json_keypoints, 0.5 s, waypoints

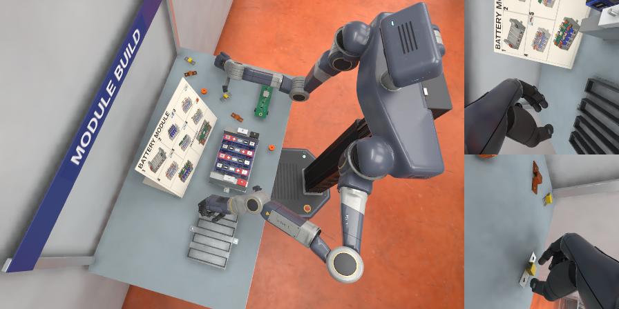R 504 -444 25, -29 -57 -77, 90 -44 0, 15, tips 15 26 124, 15 68 125, 6 43 75, -10 40 66, -21 39 59. L 543 348 172, 35 49 -80, -82 58 0, 29, tips 15 -25 124, 23 -68 125, 6 -69 125, -10 -40 66, -22 -39 60. Base. Camera 510 481 1244, -4 -33 -94, -100 -3 5
{"right": {"points": [538.4, -375.2, 117.7, 488.4, -435.9, 25.3, 520.0, -451.5, 25.3], "thumb": [14.9, 25.5, 124.3], "index": [15.0, 68.0, 125.5], "middle": [6.3, 43.4, 74.6], "ring": [-9.6, 40.4, 66.1], "little": [-21.2, 39.1, 59.4]}, "left": {"points": [501.2, 288.7, 267.4, 522.7, 361.7, 171.5, 563.0, 333.4, 171.5], "thumb": [15.0, -24.5, 124.3], "index": [23.3, -68.2, 125.4], "middle": [6.2, -69.3, 125.2], "ring": [-10.2, -39.8, 66.2], "little": [-21.8, -38.7, 60.0]}, "base": [0.0, 0.0, 0.000]}

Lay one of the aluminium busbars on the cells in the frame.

{"right": {"points": [538.1, -374.8, 106.6, 489.6, -436.2, 14.2, 518.5, -450.5, 14.2], "thumb": [15.3, 28.5, 124.3], "index": [14.8, 64.9, 125.4], "middle": [6.1, 43.9, 74.8], "ring": [-9.7, 39.8, 66.2], "little": [-21.4, 39.1, 59.3]}, "left": {"points": [501.3, 288.6, 267.4, 522.7, 361.6, 171.4, 563.1, 333.2, 171.5], "thumb": [15.2, -24.7, 124.3], "middle": [6.2, -69.2, 125.2], "ring": [-10.3, -39.8, 66.1], "little": [-21.1, -39.6, 59.4]}, "base": [-1.2, -0.5, -0.001]}
